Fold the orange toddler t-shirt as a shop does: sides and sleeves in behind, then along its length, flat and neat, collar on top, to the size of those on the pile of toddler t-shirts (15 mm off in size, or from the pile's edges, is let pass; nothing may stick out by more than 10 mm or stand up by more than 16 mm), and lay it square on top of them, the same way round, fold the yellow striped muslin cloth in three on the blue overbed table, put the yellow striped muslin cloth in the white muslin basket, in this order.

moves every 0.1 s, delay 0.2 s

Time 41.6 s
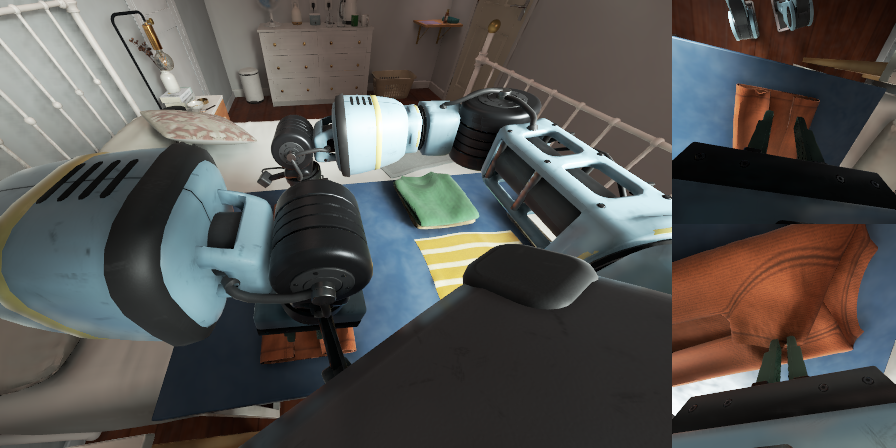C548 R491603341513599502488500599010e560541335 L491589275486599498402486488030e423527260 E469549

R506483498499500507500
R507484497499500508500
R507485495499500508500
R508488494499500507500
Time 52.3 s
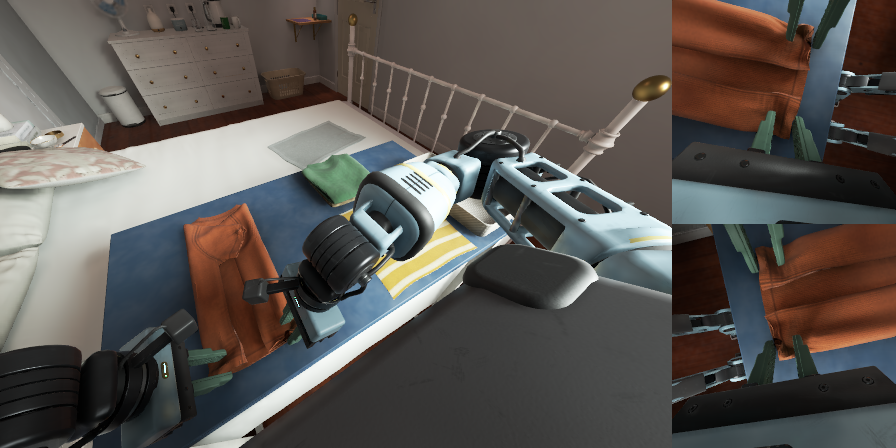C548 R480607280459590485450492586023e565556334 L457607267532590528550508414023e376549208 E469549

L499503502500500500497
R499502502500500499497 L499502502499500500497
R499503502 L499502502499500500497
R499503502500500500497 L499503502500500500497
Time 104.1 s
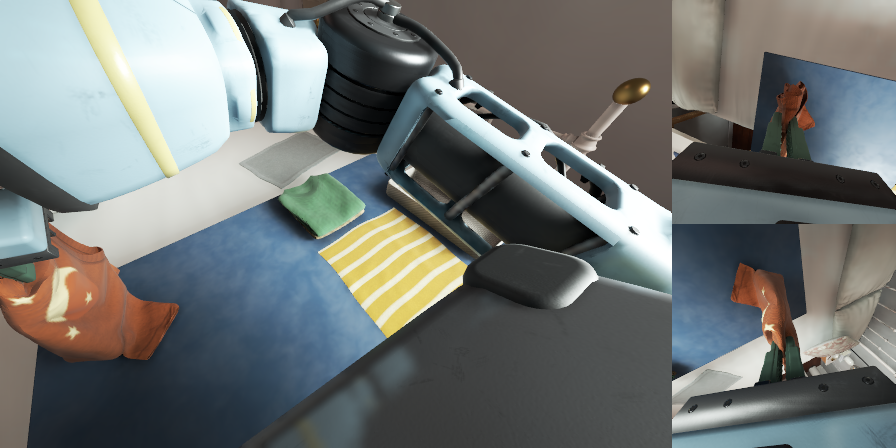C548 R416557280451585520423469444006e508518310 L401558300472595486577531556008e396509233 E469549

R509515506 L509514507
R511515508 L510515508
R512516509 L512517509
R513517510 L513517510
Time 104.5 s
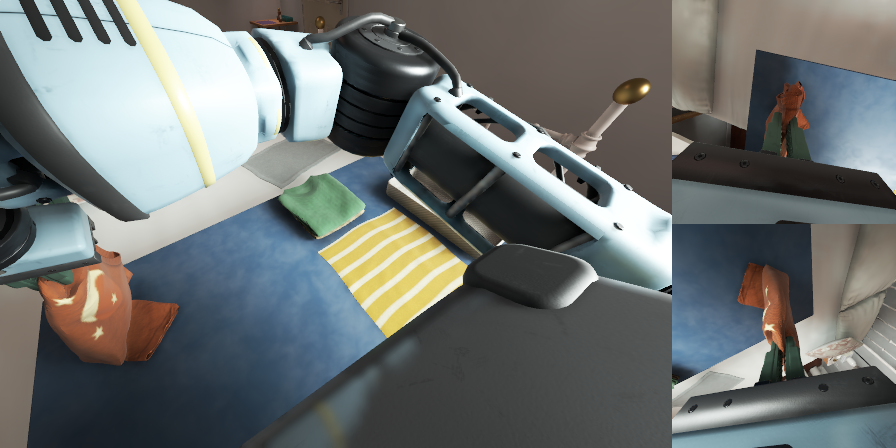C548 R420563283451585520423469444006e511522314 L405564303472595486576531556008e398511237 E469549

R514518511 L515517511
R516518512 L515518511
R516518512 L516519512
R516519512 L516519513
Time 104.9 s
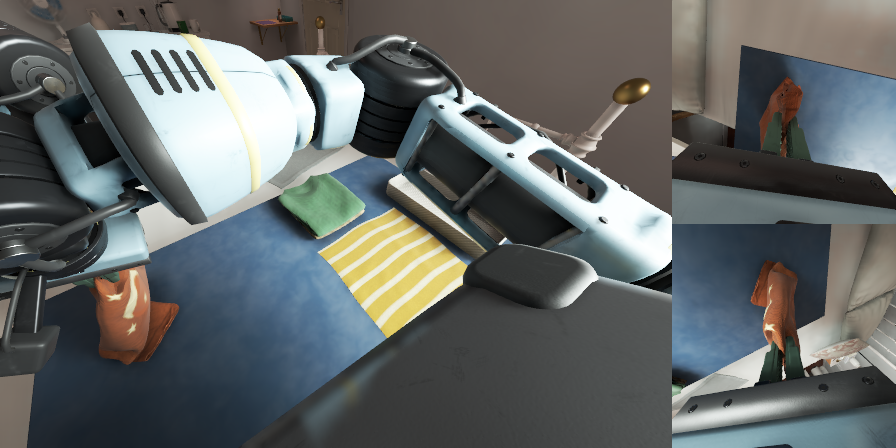C548 R426571287451585520423469444006e517526319 L411571308472595486576531556008e401515242 E469549

R517520513 L517519513
R517520513 L517520512
R517519513 L517520513
R518520513e519507510 L517520513
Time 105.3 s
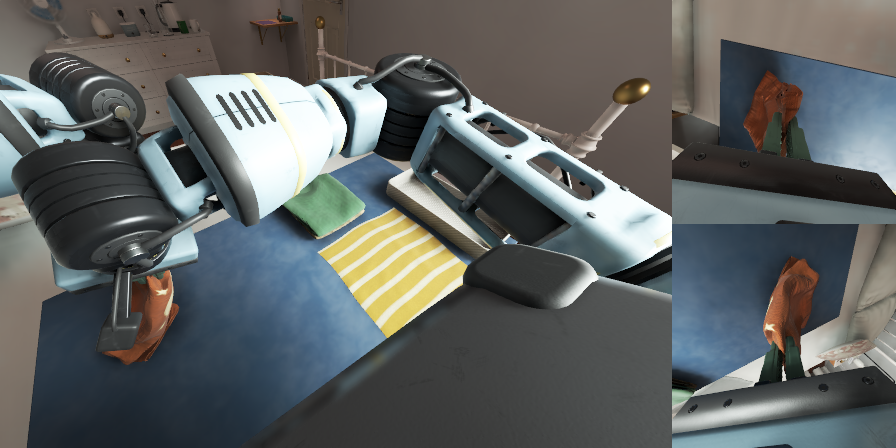C548 R433579293451585520423469444006e524531325 L419580313472595486576531556008e407520249 E469549

R518520513501500500500 L517519513
R517519512 L517519512
R516518512 L517518512501500500500
R515518512 L516518512
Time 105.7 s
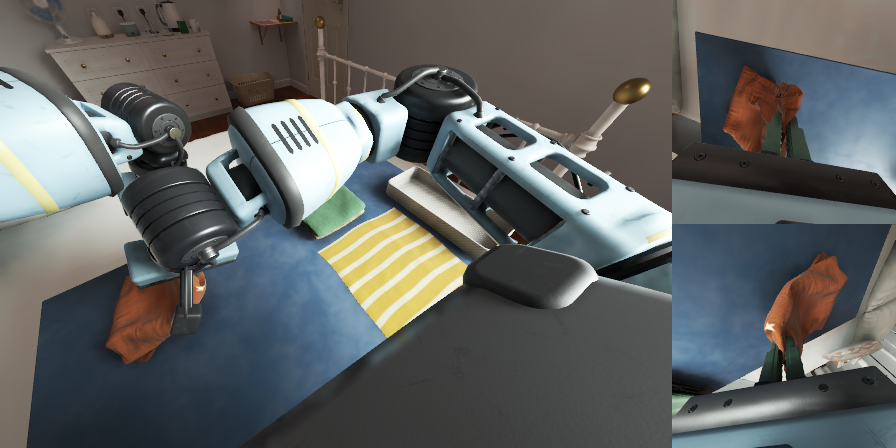C548 R441588298451585520424469443006e532534329 L426588319472595486576531556008e413526255 E469549

R515517512 L515517511
R515517511 L515517510
R514515510 L514515510
R513514509 L512514510
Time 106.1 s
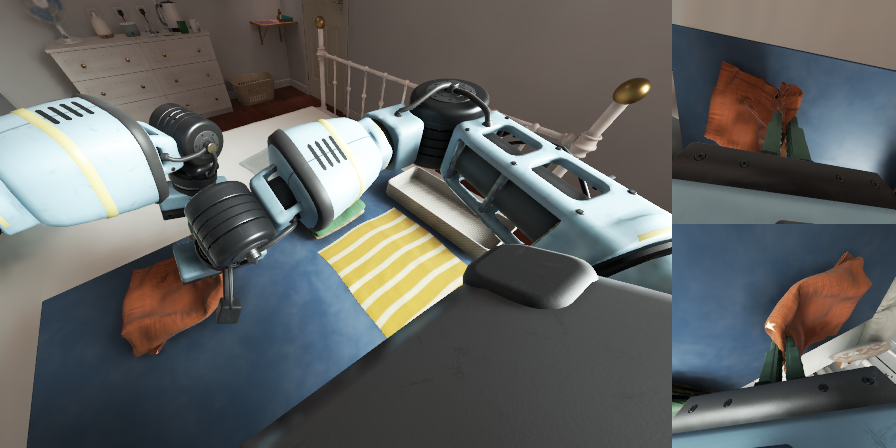C548 R448595303451585520424469443006e540539332 L433596324472595486577531557008e420531260 E469549

R512513509 L511513509
R510511508 L511512507
R509510507 L510509507
R508509506 L508508506
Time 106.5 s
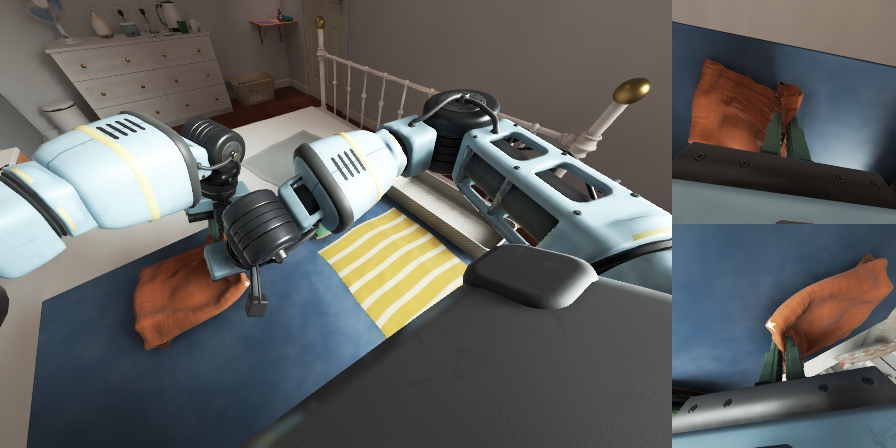C548 R453601307451585520424469443006e546542333 L438602327472595487577531556008e427536263 E469549

R507507505 L507507505
R504504503 L504504503
hold
hold
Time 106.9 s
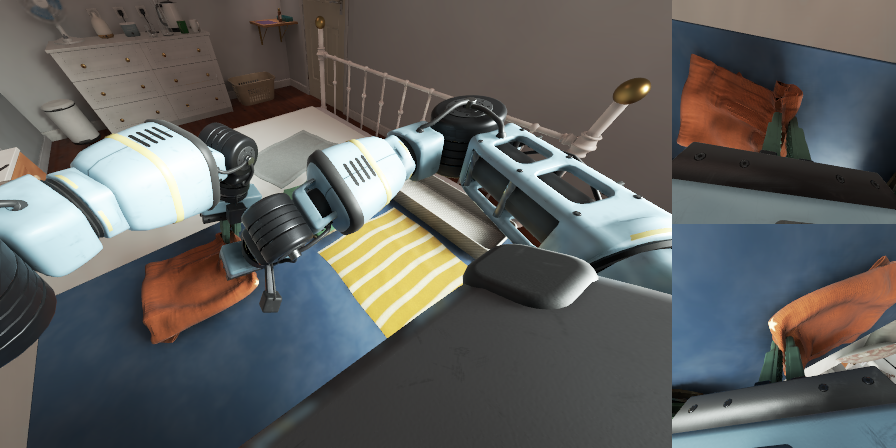C548 R456604309451585520424469443006e549544334 L441605330472595487577531556008e432538265 E469549

hold
hold
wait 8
R498495498 L497496498
R495490496 L494491496
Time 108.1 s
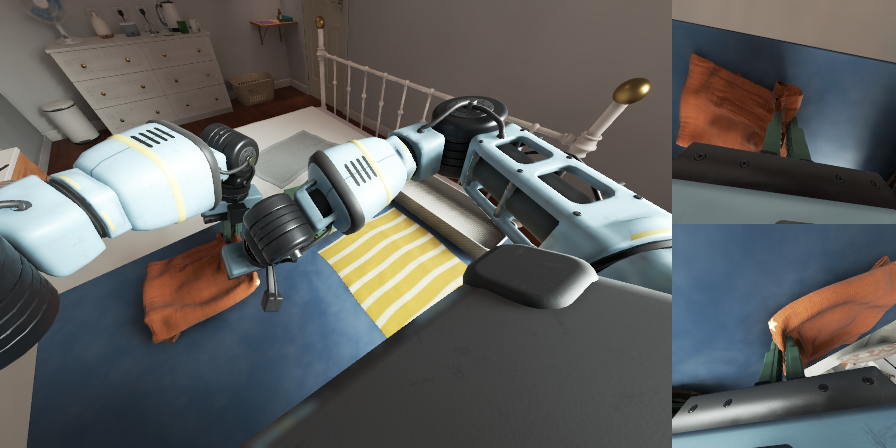C548 R456604309451585520424469443006e550544334 L441605330472595487577531557008e432538265 E469549

R492486494 L492487494499500500500
R491485493 L492485493
R491483492 L490483492
R489480492 L489481492
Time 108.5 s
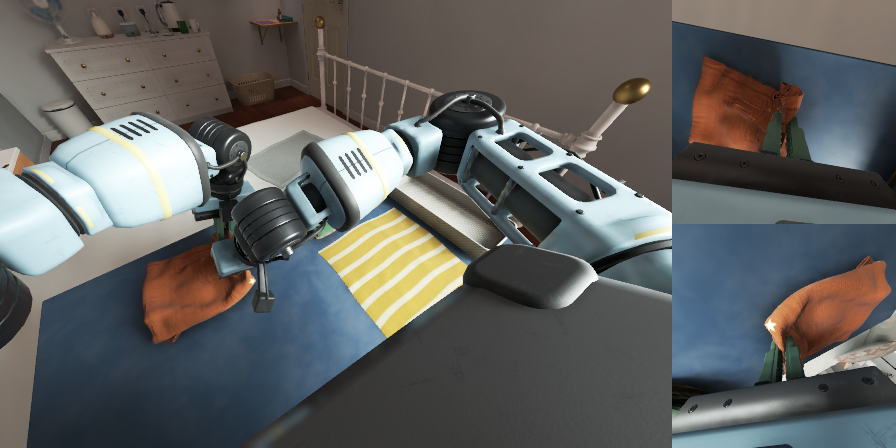C548 R453599307451585520424469443006e546541333 L438600327472595486577531556008e427535263 E469549

R488478491e486485496 L488478492
R488477490e486483495 L487477491e487482490
R487474490 L487475490
R486473490 L486472490
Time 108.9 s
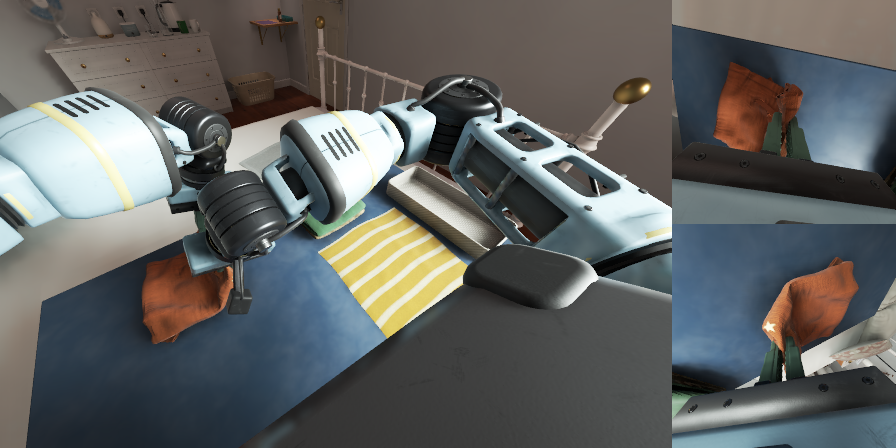C548 R448589303451585520423469443006e540535332 L433590323472595486577531556008e421528260 E469549

R485472489 L486472489
R485471488 L485471489
R485470488 L484470488
R484470488 L484469488
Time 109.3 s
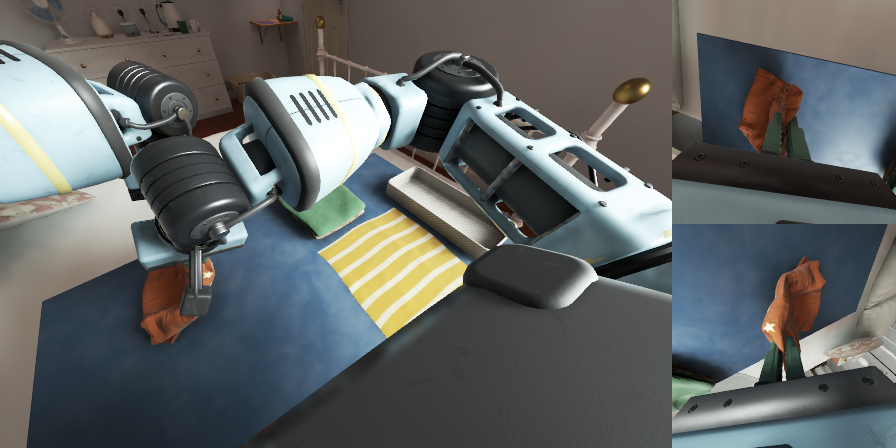C548 R442577298451585521423469443006e534528329 L426578319472595486577531556008e415520254 E469549

R484469488499500501500 L484469488
R484469488 L484469488499500500500
R484469488499500501500 L485469489499500501500
R484469488 L485469489499500501500
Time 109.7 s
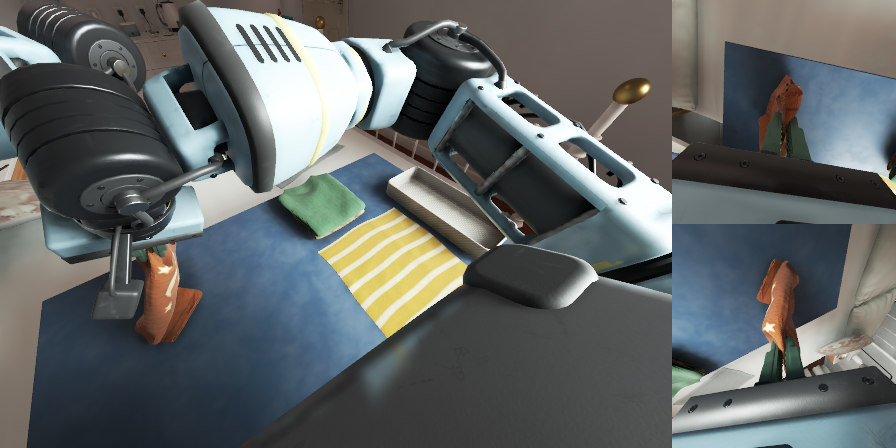C548 R435564293451585520423468444006e527521324 L419565314472595486577531556008e410513249 E469549

R485470488499500501500 L484470488499500501500
R484472488499500502500 L484472488499500501500
R484475489 L484475488499500501500
R484477489499500501500 L484477488499500501500
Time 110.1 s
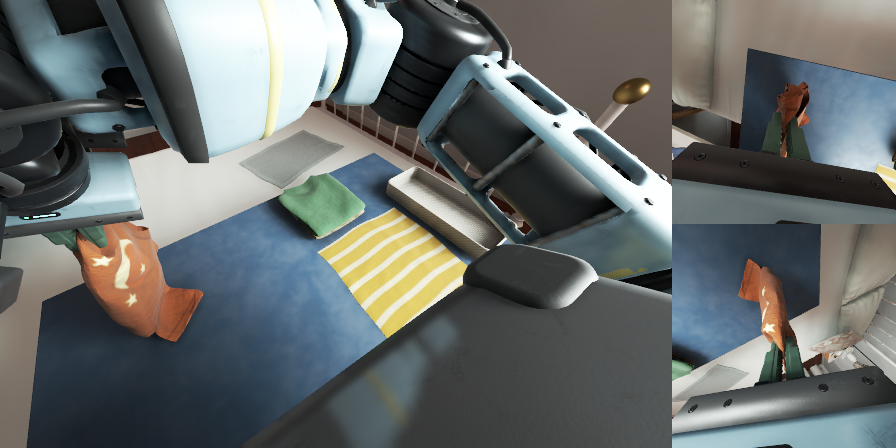C548 R428551288449584519424467444006e520515318 L413552309471594485576533556008e407507243 E469549

R484480488499500501500 L484480488499500501500
R484482487499499502500 L484483488499500502500
R484485488 L484485489499500502500
R484487489499500501500 L484487489
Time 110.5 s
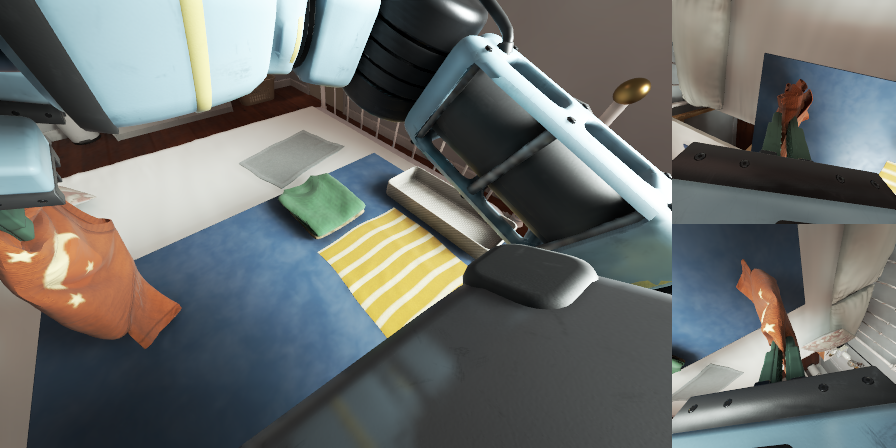C548 R421542283448583518425465444006e514511312 L406543304469594483576535555008e404503238 E469549

R485489489499500501500 L485489489499500501500
R487491490 L486490490
R489492491499500501500 L489492492499500501500e498494492
R491493493 L490494493
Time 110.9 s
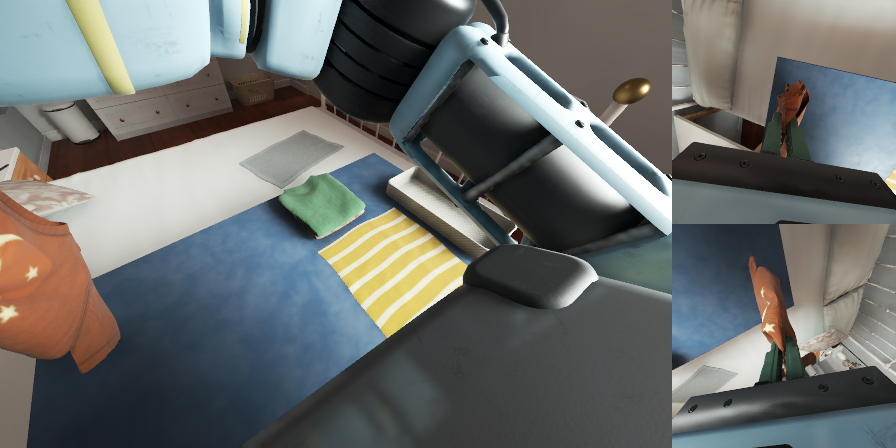C548 R414537278447583517425464444006e509509306 L399538299468593482575536555008e402501234 E469549

R495496496500500501500 L494496496
R498499499
hold
hold
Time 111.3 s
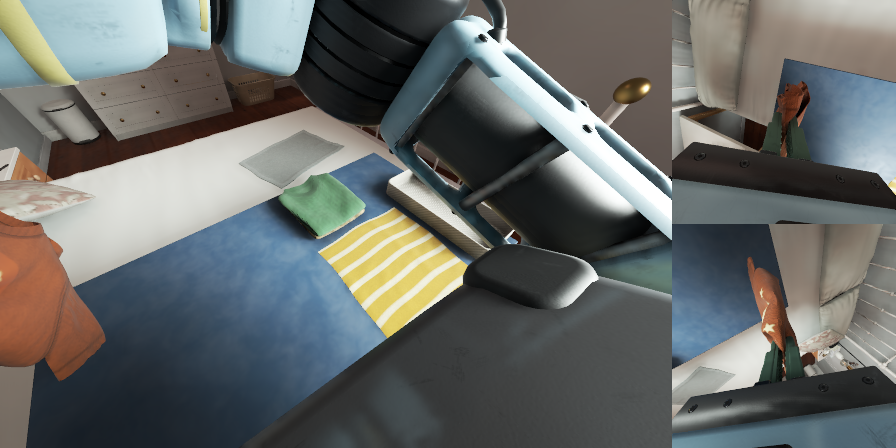C548 R412535276446583517425463445006e507508303 L396536297467593482575537555008e401500232 E469549

hold
hold
hold
hold
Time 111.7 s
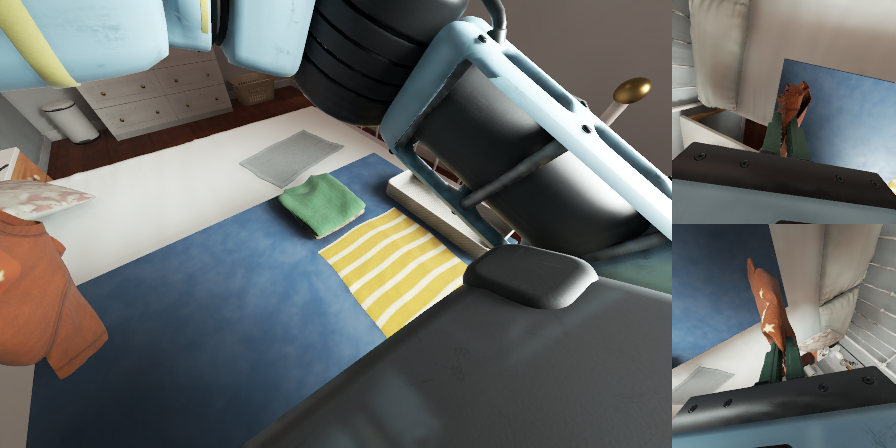C548 R412535276446583517426463445006e507508303 L396536297467593482575537555008e401500232 E469549

hold
hold
hold
hold
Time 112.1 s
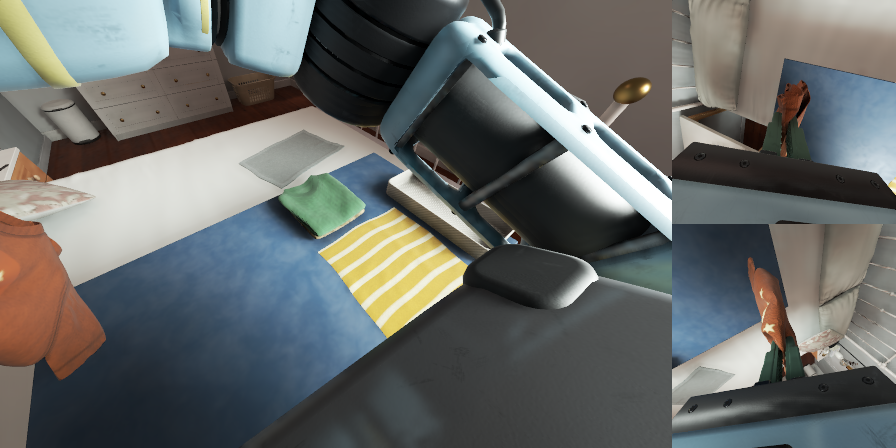C548 R412535276446583517426463445006e507508303 L396536297467593482575537555008e401500232 E469549

hold
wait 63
R504504503 L505504503
R508508506500500499500 L509509506
R511511509501501499500e509499509 L512511508501500500500
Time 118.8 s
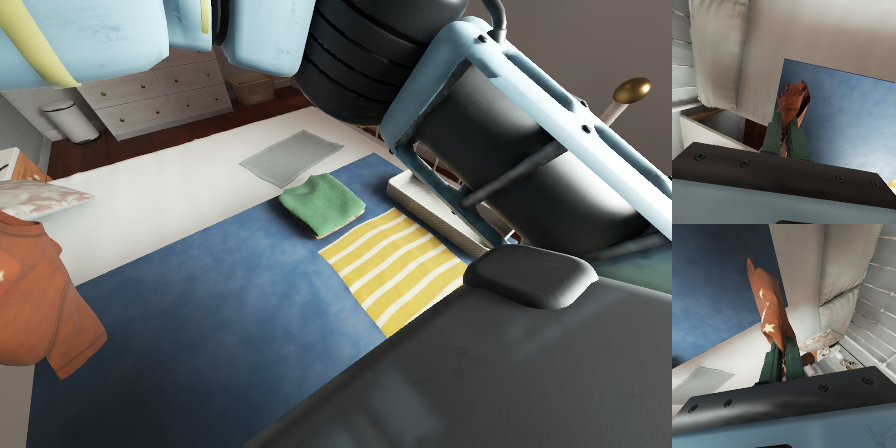C548 R412535276446583517426463445006e507508304 L396536297467593482575537555008e401500233 E469549

R512511510501501499500e510500510 L512511508501500499500
R513512509501500499500 L513512509501500499500
R513514509501500498500 L513514510501500499500
R514515510 L514515510501500499500
